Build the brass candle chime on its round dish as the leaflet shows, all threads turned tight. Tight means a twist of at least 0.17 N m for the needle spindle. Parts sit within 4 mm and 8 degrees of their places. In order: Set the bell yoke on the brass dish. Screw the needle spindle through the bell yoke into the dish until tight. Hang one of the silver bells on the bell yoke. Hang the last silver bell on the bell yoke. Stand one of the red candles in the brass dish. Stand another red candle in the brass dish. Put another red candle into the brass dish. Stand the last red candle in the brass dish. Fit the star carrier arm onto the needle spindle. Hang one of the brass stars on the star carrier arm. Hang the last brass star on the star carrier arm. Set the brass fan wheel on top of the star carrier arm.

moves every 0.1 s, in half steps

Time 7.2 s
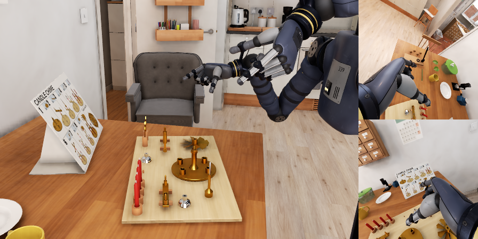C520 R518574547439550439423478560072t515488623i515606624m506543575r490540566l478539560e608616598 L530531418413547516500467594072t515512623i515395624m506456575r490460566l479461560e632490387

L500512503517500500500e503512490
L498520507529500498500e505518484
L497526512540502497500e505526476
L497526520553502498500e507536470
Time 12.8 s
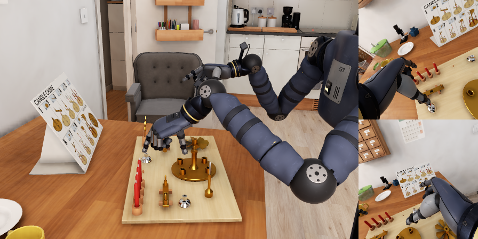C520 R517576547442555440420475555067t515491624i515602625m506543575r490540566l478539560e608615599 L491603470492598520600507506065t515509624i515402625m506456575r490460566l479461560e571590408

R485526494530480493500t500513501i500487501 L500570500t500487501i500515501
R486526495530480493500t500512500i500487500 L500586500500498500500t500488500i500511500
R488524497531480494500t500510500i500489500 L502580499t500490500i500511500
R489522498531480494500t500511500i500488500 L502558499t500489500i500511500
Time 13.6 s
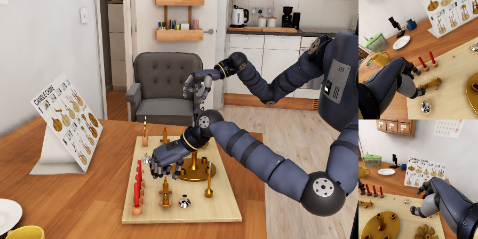C520 R513587547464582456407467514023t515520625i515573626m506543575r490540566l478539560e601602612 L491622470492598520599507507024t515481625i515428626m506456574r490460566l479461560e577598409

R491516502528476497500t500506499i500491499m500500499r500500499l501500499 Lt500494499i501512498m500500499r500500499l500499499
R491516504526476498500t500501500i500498500 Lt500497500i500502500m500500499r501500500
R492516506526474498500t500507499i500494499 Lt500498500i499500500m500500501
R493514508526474498500t499500500i500503500m500500501 Lt501491498i501506498m500500499r500500499l501500499
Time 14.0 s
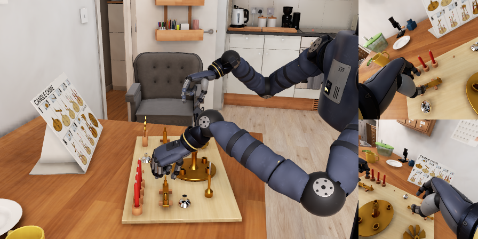C520 R511591548473591468406468490014t515526624i515567625m506543574r490540566l479539559e598595616 L491622470492598520599507507019t515478624i515432625m506457574r491460566l478460559e577598409

R493512508524474499500t500499500 Lt500498500i500498500m500500501r499500500l501500500
R492510506523472500500
R490508507523472500500 Li499495501m500500501r500500501
R490508510523472500500
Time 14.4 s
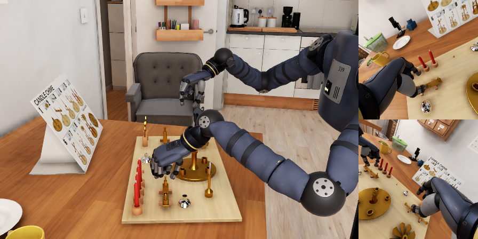C520 R509593550479595479410473465018t515523624i516570625m507543575r490540566l479539559e595590619 L491622470492598520599507507017t515476624i515431625m506457575r490460566l479461559e577598409

R491510512523472500500
R490508513522470503500
R490506513521470504500
R490506513518470504500
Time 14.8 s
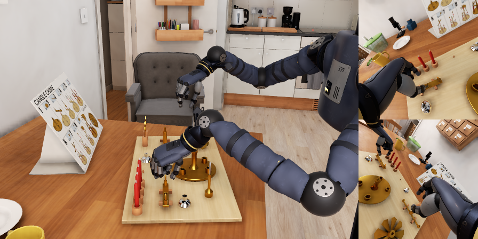C520 R507595553480598490421478442018t515523624i516570625m507543575r490540566l479539559e592585620 L491622470492598520599507507017t515476625i515431625m506457575r490460566l479461559e577598409

R488506514518468504500
R486504515518468504500
R487506512518468507500
R485506514516468508500
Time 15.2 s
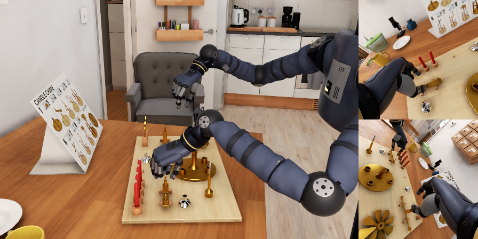C520 R504597557477597498439484423018t515523624i516570625m507543575r490540566l479539559e589583619 L491622470492598520599507507017t515476625i515431625m506457575r490460566l479461559e577598409

R484504515514468509500
R484506515513468510500
R484506515513468510500
R481506514511468512500
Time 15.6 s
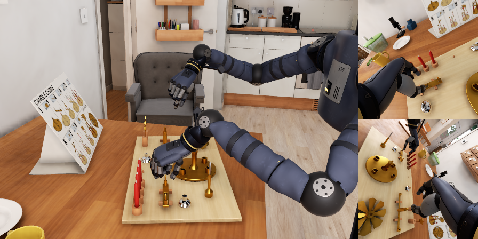C520 R500598560470595501460489409018t515523624i516570625m507543575r490540566l479539559e587581618 L491622470492598520599507507017t515476625i515431625m506457575r490460566l479461559e577598409

R479506516510468513500
R478508517511468514500
R476506515509468516500
R478506514506470515500
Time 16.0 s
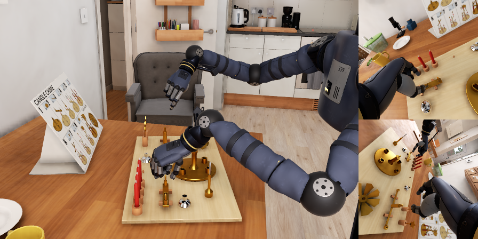C520 R495599563460592499484492402018t515523624i516570625m507543575r490540566l479539559e584581616 L491622470492598520599507507017t515476625i515431625m506457575r490460566l479461559e577598409

R486504508503482510500
hold
hold
hold
L502514499500502500500
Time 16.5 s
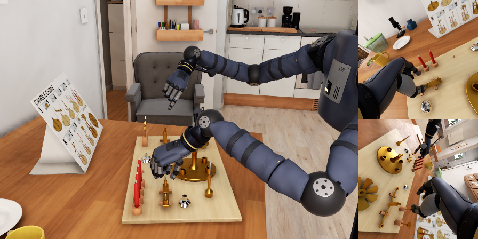C520 R494599564457590498489492401018t515523624i516570625m507543575r490540566l479539559e583581616 L491622470492598520599507507017t515476625i515431625m506457575r490460566l479461559e577598409

L502532499
L503544498500504500500
L503544500
L502544499500502500500
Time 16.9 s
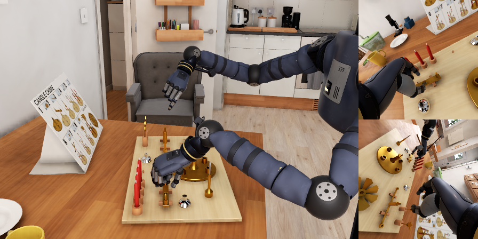C520 R494599564457590498489492401018t515523624i516570625m507543575r490540566l479539559e583581616 L491630469492598520600507505017t515476625i515431625m506457575r490460566l479461559e580601408

L500538500t500498500
L502530499t500494499i500504499m500500499r500500499
L502520499t500498500i500502500r500500499
L500510500t500496499i500503499
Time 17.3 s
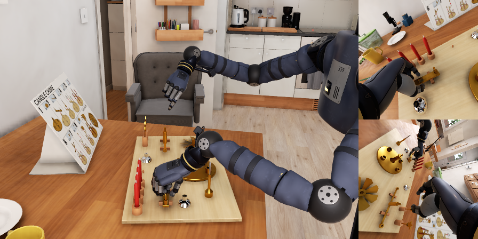C520 R494599564457590498489492401018t515523624i516570625m507543575r490540566l479539559e583581616 L491637469492598521600507504013t515472624i515433625m506457574r490460566l479461559e582603409

Lt500502500i500499500r500500501
Lm500500501r500500501l500501501
Lt500498501i500501501
Ll500500501
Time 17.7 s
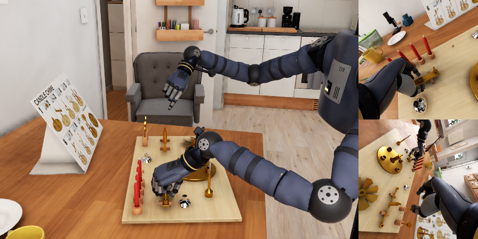C520 R494599564457590498489492401018t515523624i516570625m507543575r490540566l479539559e583581616 L491637469492598520600507504012t515472625i515433625m506457574r490460566l479461559e582603409

Lt500495500i500503500
Lt500494500i500505500
hold
Lt499500500i500505500
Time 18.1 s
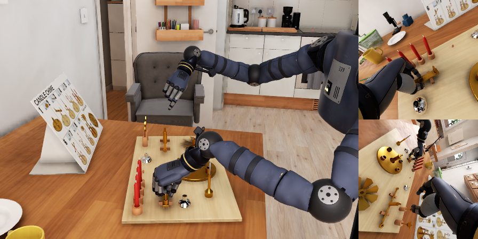C520 R494599564457590498489492401018t515523624i516570625m507543575r490540566l479539559e583581616 L491637469492598520600507504006t516468625i515437626m506457575r490460566l479461559e582603409

Lt500497499i500502499
Lt500492497i501506498m500500498r500500498l500500499
Lt501488496i502509497m500500497r500500497l500500497
Lm500500497r500500497l501500497
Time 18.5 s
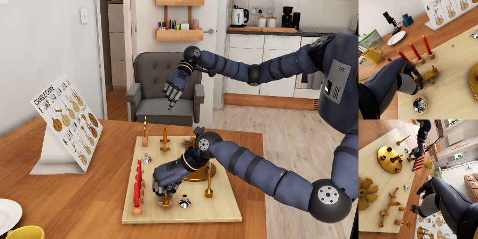C520 R494599564457590498489492401018t515523624i516570625m507543575r490540566l479539559e583581616 L491637469492598520600507504004t516467624i516438625m506456573r490460565l479461558e582603409

Lt500490497m500500497r500500497
Lm500500497r500500497l501499498
Lm500500497r500500497l500499498
Lt500494498i500507498m500500497r500500497l500500498
Lt500495499i500505499m500500497r500499497l500500498
